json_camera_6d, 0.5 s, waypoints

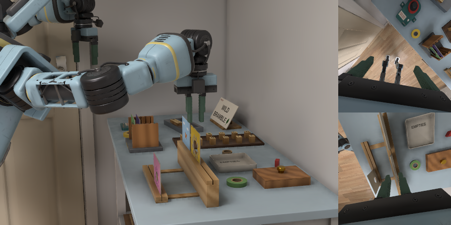R 73 14 1405, 2 97 23, 98 -6 17, 22. L -311 -195 1886, 2 97 22, 67 15 -72, 110. Base. Camera 1317, -2 -97 -22
{"right": {"position": [0.073, 0.014, 1.405], "rotation": [-0.182, -0.220, 0.958, 0.983, -0.059, 0.173], "gripper": 0.022}, "left": {"position": [-0.311, -0.195, 1.886], "rotation": [0.741, -0.161, 0.652, 0.672, 0.154, -0.725], "gripper": 0.110}, "base": [0.000, 0.000, 0.000]}

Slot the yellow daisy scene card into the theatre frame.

{"right": {"position": [0.074, 0.053, 1.413], "rotation": [-0.181, -0.219, 0.959, 0.983, -0.057, 0.173], "gripper": 0.022}, "left": {"position": [-0.311, -0.195, 1.886], "rotation": [0.741, -0.161, 0.652, 0.671, 0.154, -0.725], "gripper": 0.110}, "base": [0.000, 0.000, 0.000]}
